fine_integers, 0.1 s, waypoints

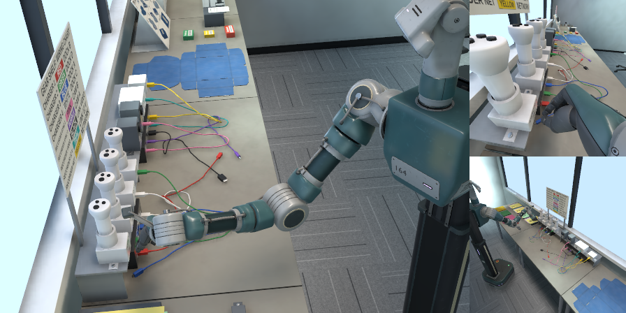R 617 -429 142, 41 -35 -84, -65 -76 0, 0, tips 14 39 125, 17 52 126, 6 44 74, -10 40 66, -21 39 59. Base. Camera 995 636 1168, -45 -69 -57, -82 57 -5
61723,-42882,14152,26650,-9818,7881,0,1368,3918,12457,1662,5183,12574,581,4376,7436,-987,3973,6632,-2124,3890,5932,0,0,0

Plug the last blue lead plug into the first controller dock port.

60808,-42309,14153,26650,-9814,7870,0,1568,4718,12157,1762,4283,12274,581,4376,7336,-987,4073,6532,-2101,3895,5945,37,-22,4
